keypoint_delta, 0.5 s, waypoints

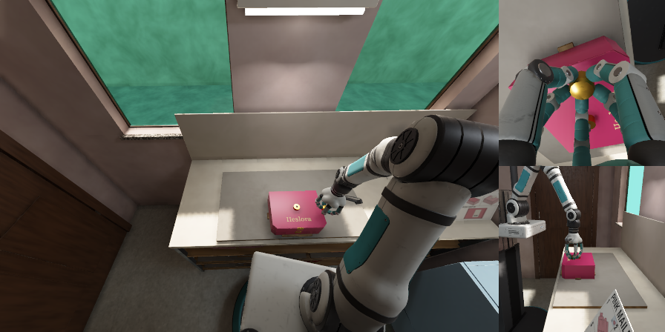R 376 755 381, 0 100 0, -96 0 -30, 25, tips 0 -21 147, 20 -6 147, 12 17 147, -12 16 146, -20 -6 147. Base. Camera 921, 0 76 66, 100 0 0

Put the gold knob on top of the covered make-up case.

R390500525469500515530500486t500506497i490503495m494492495r506493496l510503495 B500499500
